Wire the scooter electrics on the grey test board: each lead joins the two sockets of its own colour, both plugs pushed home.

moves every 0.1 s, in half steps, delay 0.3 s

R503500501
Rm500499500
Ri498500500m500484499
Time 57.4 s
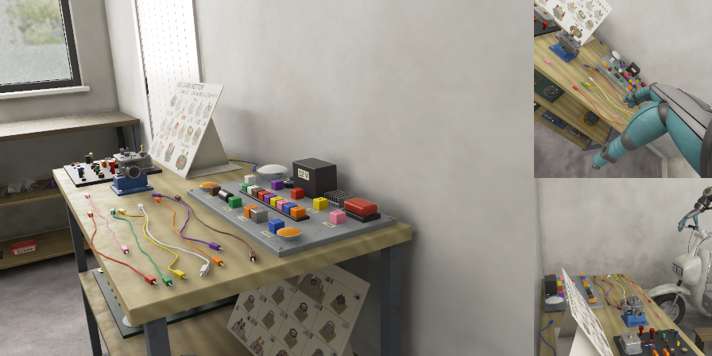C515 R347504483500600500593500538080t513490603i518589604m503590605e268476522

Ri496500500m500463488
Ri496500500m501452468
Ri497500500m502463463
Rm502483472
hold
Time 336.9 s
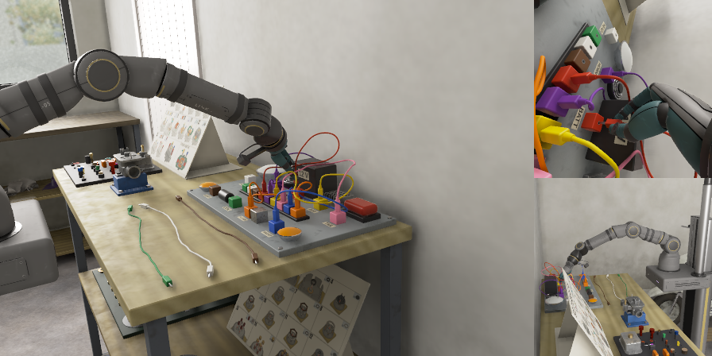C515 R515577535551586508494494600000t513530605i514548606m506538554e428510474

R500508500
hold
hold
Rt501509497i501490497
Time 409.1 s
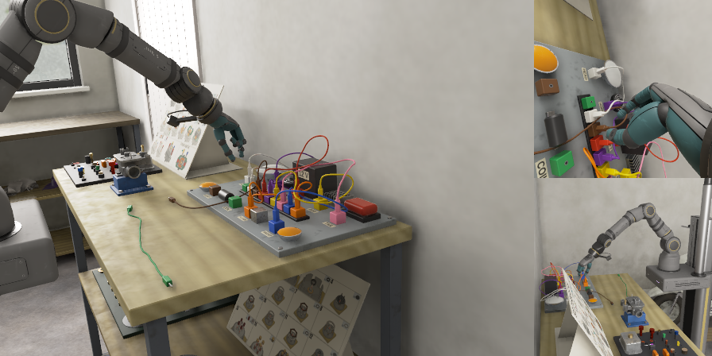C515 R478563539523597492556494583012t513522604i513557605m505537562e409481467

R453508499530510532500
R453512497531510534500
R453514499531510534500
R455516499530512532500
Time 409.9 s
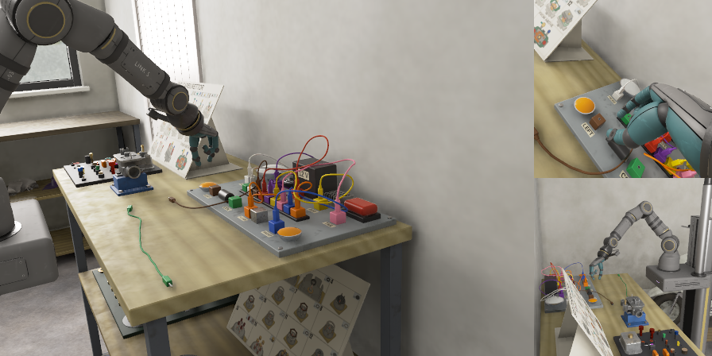C515 R459566540484594530570490571012t513522604i513557605m505537562e417484448

R460534501530510532500
R464538500532510531500
R466542501530510532500
R473544501529510530500
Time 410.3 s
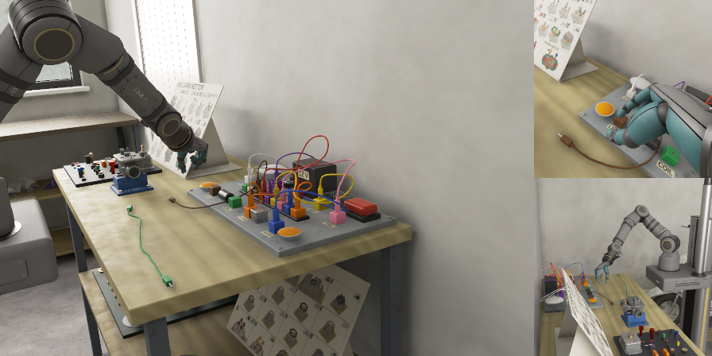C515 R450571540468581549577492564012t513522604i513557605m505537562e425494437

R475546502527510529500
R482542504524508526500
R487538505519506519500
R491528505510504511500
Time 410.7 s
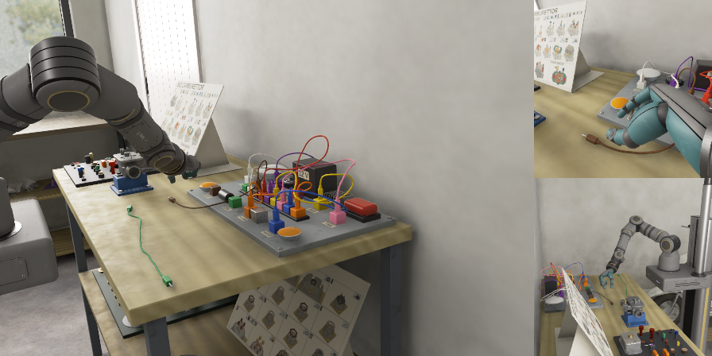C515 R444578541457563565582497557012t513522604i513557605m505537562e433515426

R494520502
hold
R500504500
hold
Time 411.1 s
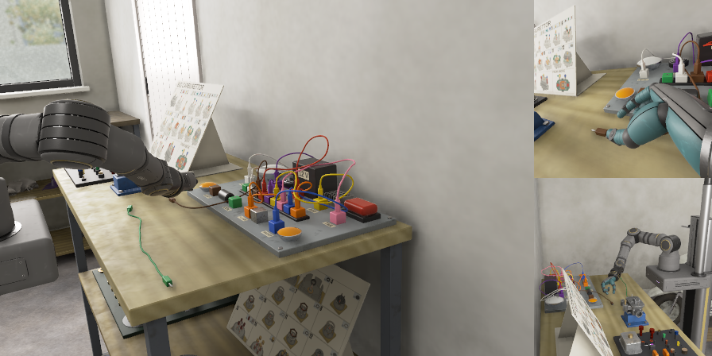C515 R441584542454550573584500554012t513522604i513557605m505537562e433529423

hold
R497502510
R492508520
R487518534502502499500e514508540
R483526542502504499500e516510547
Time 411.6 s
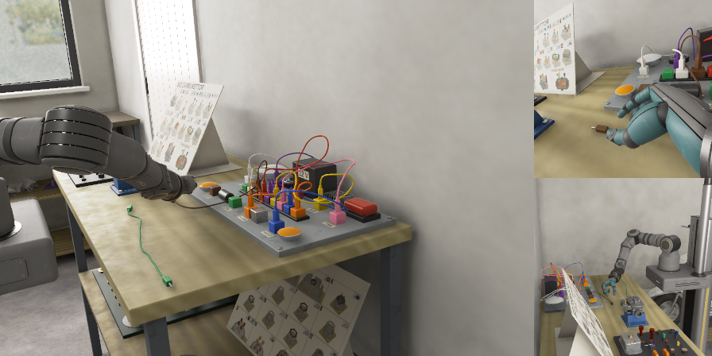C515 R441585542453550573584500554012t513522604i513557605m505537562e434529424

R485530537e515518543
R489528523e507520525
R495524510500502500500e503520509
R499512503e501510502
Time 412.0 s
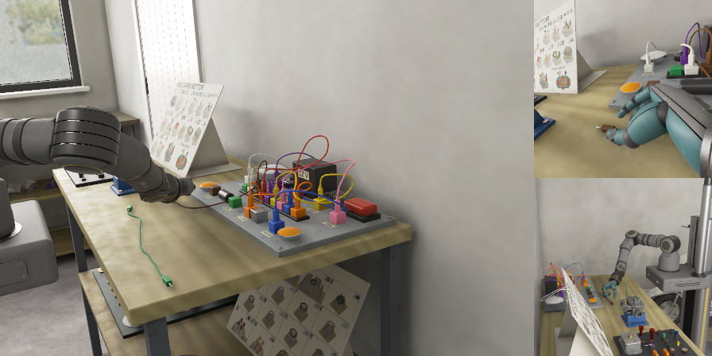C515 R438589549454550574585500553012t513522604i513557605m505537562e436531431

Re500504500
hold
Rt499500500
Rt499503500i500498500
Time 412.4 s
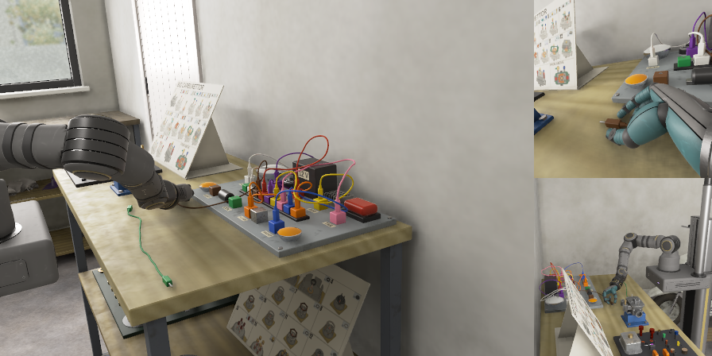C515 R437593551455550575586500552012t514522604i513557605m505537562e437534433

Rt499505500i500495500
hold
Rt499504500i500495500
Rt499504500i500494500
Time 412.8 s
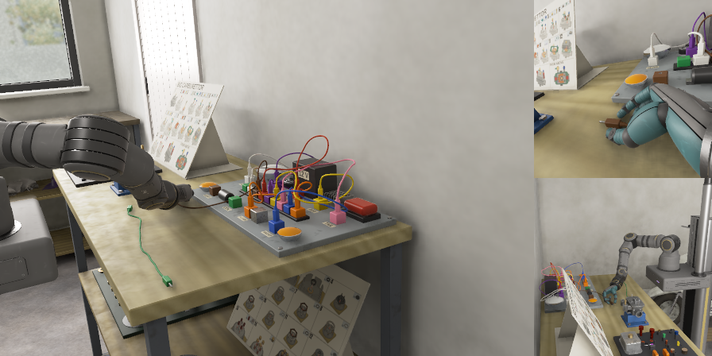C515 R437593551455550575586499552010t514524604i513556606m505537562e437534433

Rt499504500
Rt499504500i500494500
Rt499505500i501493500
Rt499503499i500495498
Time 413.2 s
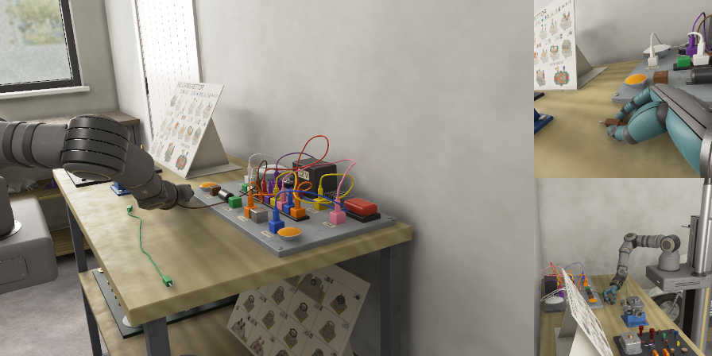C515 R438593551455550575586499552003t514528605i514550606m505537562e437534433

Rt499508497i501491496m500500499
Rt500513495i502487494m500500497
Rt500514494i502487494
Rt500514495i502487495m500500497
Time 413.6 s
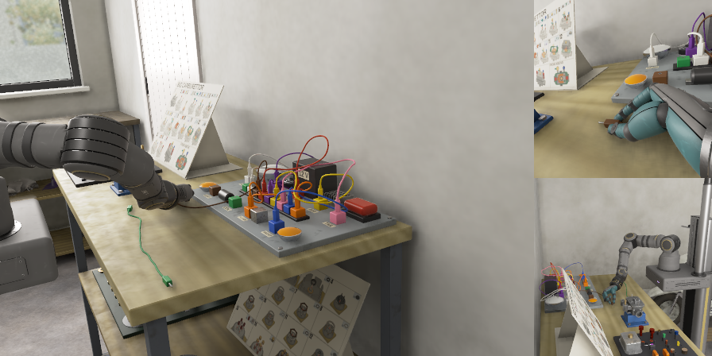C515 R438593551455550575586499552001t514529605i513548606m505537562e437534433

Rm500500497
hold
hold
R500494500m500500497
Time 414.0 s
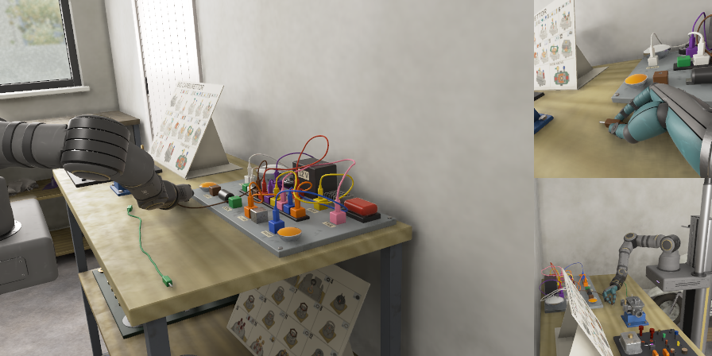C515 R437593551455550575586499552000t514530604i513548605m506537557e437534433

R501486502
R502464506496498495500t500511497i502488496
R503444508492494490500t500507498i501492498m500500498
R505428513486488479500t500506498i501493498m500501499
R504422518484484472500
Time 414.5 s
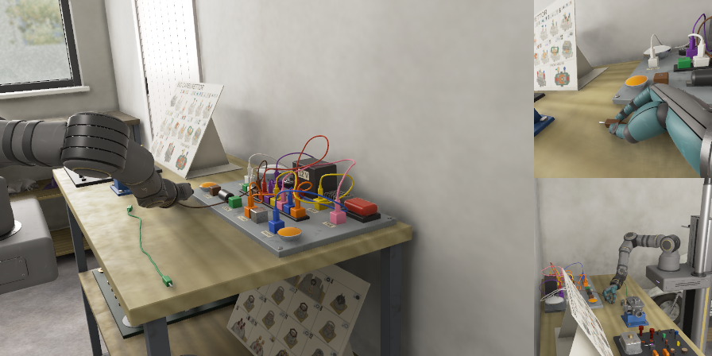C515 R438590551456550574586499552000t513530604i513548605m506537555e437531433

R507418521482482466500
R507418521481480464500m500500501
R509418520479480465500
R510420522479480465500
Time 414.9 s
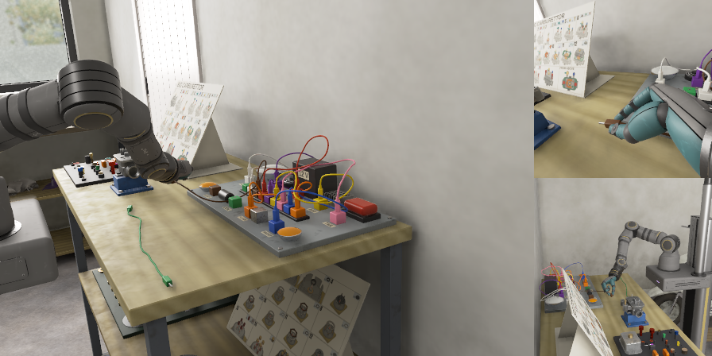C515 R438577554459564565580491560001t513529604i513548606m506538554e434509441

R510420524479482465500
R514420523481482464500
R516420522482482466500
R518422521482480466500
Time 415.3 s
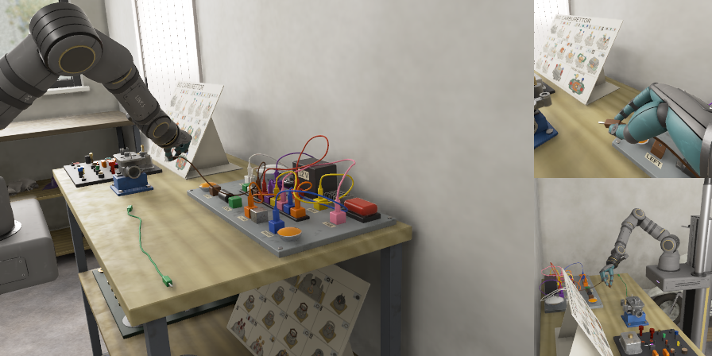C515 R440562558468581550568482571001t513529604i513548606m506538555e424490449

R522424522479480465500
R528426520479482465500
R536432517479482465500
R543440513482482466500
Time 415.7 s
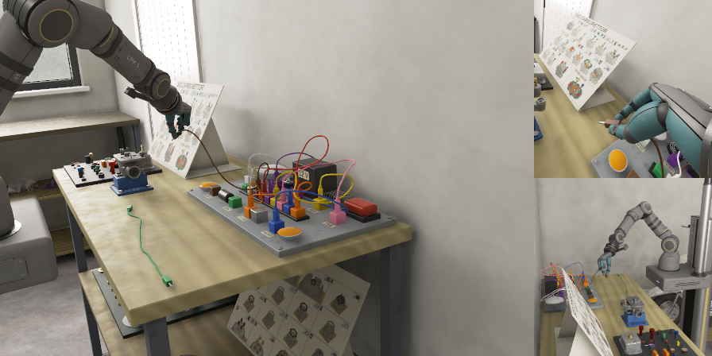C515 R444548562483592536553478582001t513529604i513548606m506538555e414481454

R549466502482482468500
R554494490482484468500t501507498i501494498
R548526481482482468500t501508498i501492497
R538548476480482467500t502510497i502491496m500500499
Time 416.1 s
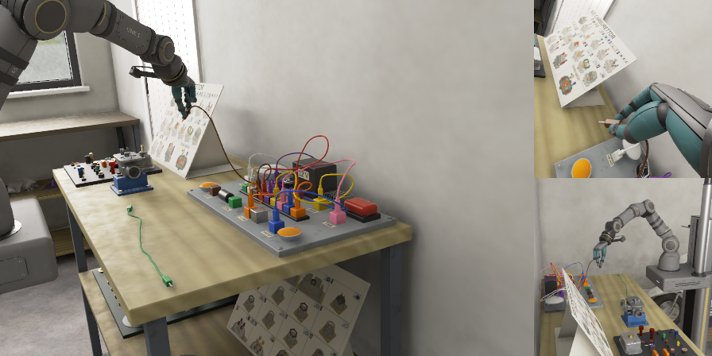C515 R452537564501597523538478590001t513529604i513548606m506538555e412480459

R527564474479482465500t501508497i501492497
R520570472479482465500t501507498i501494498
R514572474481480464500
R510574475480480467500m500500501
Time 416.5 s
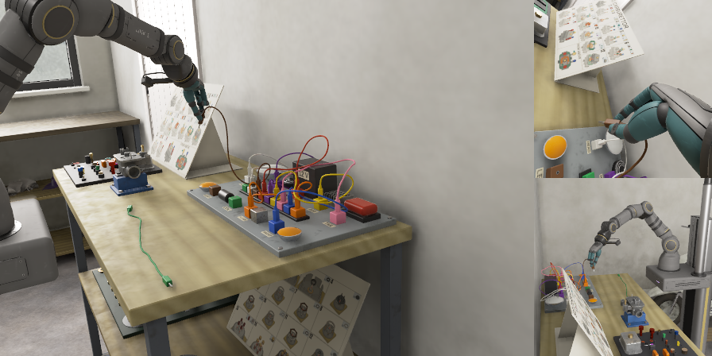C515 R460545560520597512523483596001t514529604i514548605m506538554e413482461

R505578479479480465500
R504578480480482467500
R501576485484486474500i501492498
R500570487490490482500t500508497i501491497m500500499
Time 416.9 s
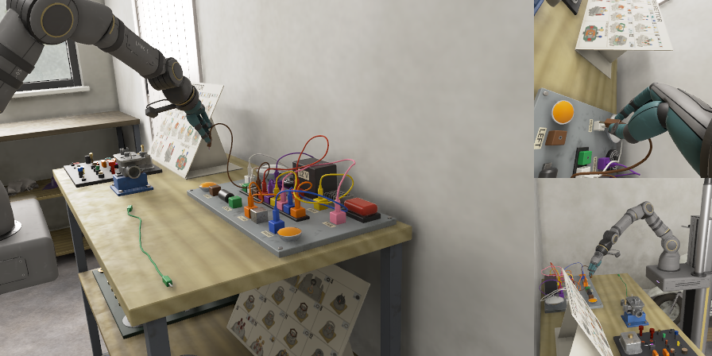C515 R463559555541591504507492599001t514530604i513548606m506538554e411482465

R501552491494496489500t500507498i501492497
R504532494i501493498
R503514497m500500501
Rt500507498
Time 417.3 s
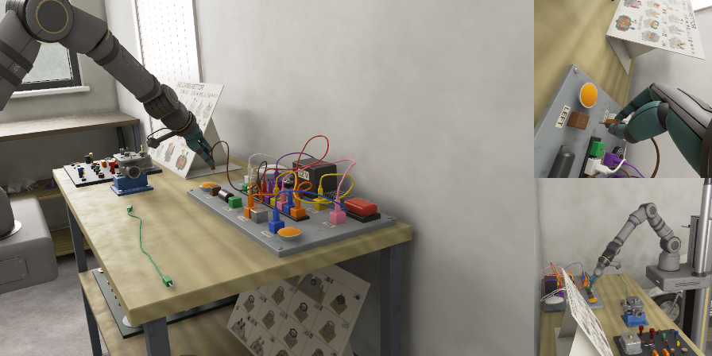C515 R464572553553585501499500600001t514529604i513548606m506538554e405482476

hold
hold
R501500497503500501500
R499504496503500503500
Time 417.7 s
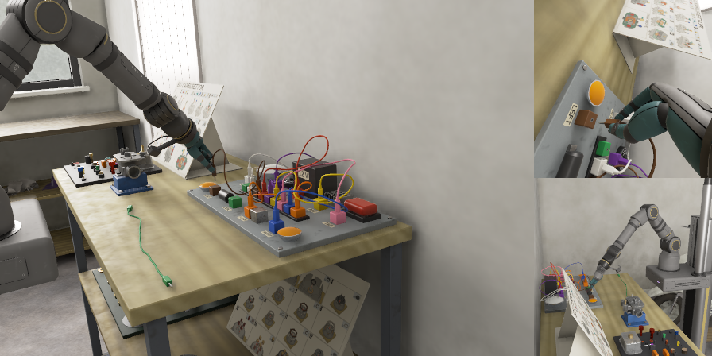C515 R464574553553585500499500600001t514530604i513548606m506538555e404483479

R498508494506500506500
R496512495507500508500
R501510496507500508500
R499508498
R502506499
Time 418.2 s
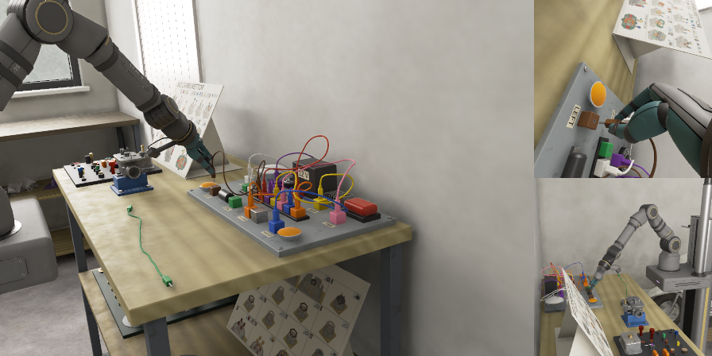C515 R463575552551586503500497600001t514530604i513548606m506538555e405483477

R504506501
R505506502
R504504501
R502506499
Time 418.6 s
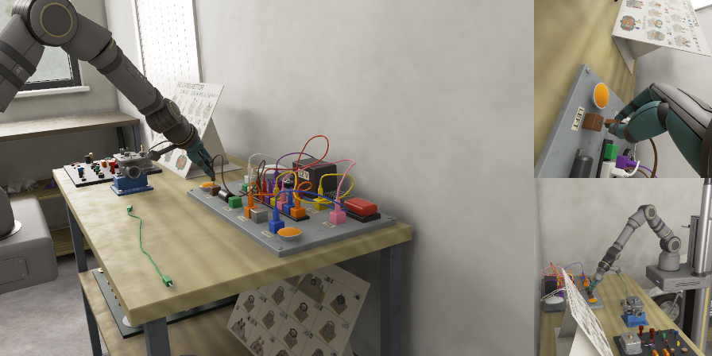C515 R463577552549587505499495600001t514530604i513548606m506538555e407484477

R501506497
R499506498
hold
Rt501507498i502491497
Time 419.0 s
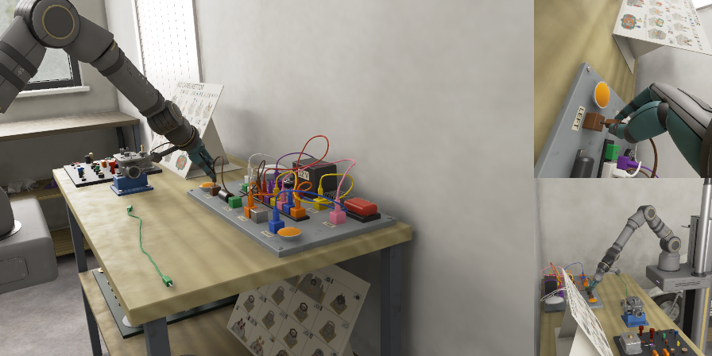C515 R464578552549587505499495600001t514530604i513548606m506538555e407485478

Rt501509497i502490496m500500499
Rt501510497i502488496m500500498
R504506499t502517494i503482492m500500499
R504512499t503526488i505474486
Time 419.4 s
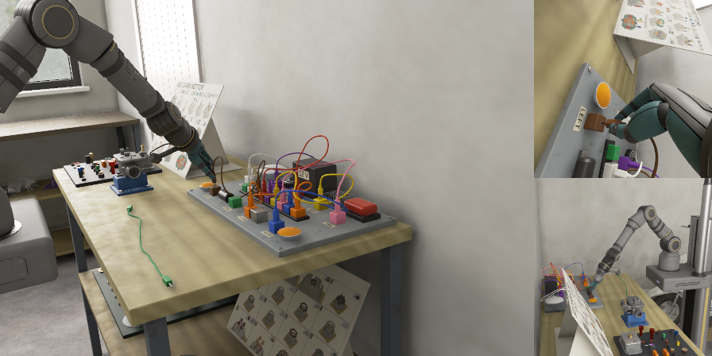C515 R463578552549587505499495600000t514530604i514548606m506538555e407485478

R503516497t504529485i506471483
R502518495m500500499
R502518495
R503520497t504528486
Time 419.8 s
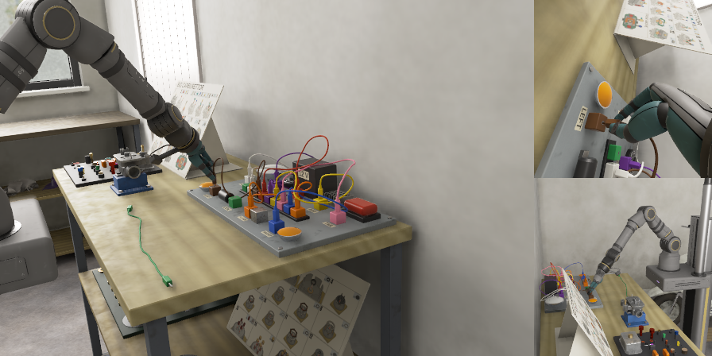C515 R464579552549587505499495600000t513531604i513547605m506538554e407486479

R503522497
R502520493
R502522493
R504524494
